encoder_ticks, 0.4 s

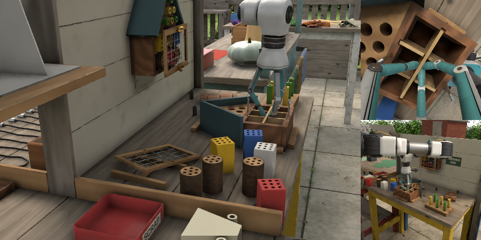R joints 84 70 -99 120 -101 79 78, 378 -274 916, 1 -3 -100, -90 45 -2, 1, tips 0 -10 198, 5 3 198, -3 3 199. Torso joints 424. Base. Camera 738 821 1310, -9 -94 -34, -99 10 -2
3007,2840,918,3410,895,2949,2937,1,0,-10,198,5,3,198,-3,3,199,424,0,0,2048

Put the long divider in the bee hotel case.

3006,2839,918,3411,895,2950,2938,7,0,-14,198,7,5,198,-6,5,198,424,0,0,2048
